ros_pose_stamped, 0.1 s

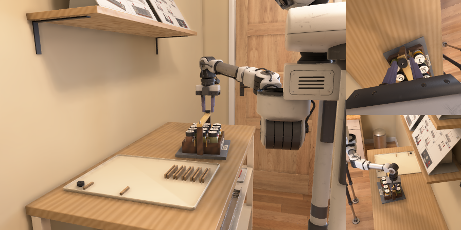R 575 -563 170, 0 0 -100, -100 9 0, 33. Base. Camera 249 817 422, 34 -92 -19, -94 -34 -4
pose: {position: {x: 0.5751, y: -0.5630, z: 0.1700}, orientation: {x: -0.676, y: 0.737, z: 0.001, w: 0.001}}
gripper: {position: 0.0327}
base: {forward: 0.0000, left: 0.0000, turn_left: 0.000}

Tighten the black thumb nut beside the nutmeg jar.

pose: {position: {x: 0.5751, y: -0.5629, z: 0.1700}, orientation: {x: -0.717, y: 0.698, z: 0.001, w: 0.001}}
base: {forward: 0.0000, left: 0.0001, turn_left: 0.000}
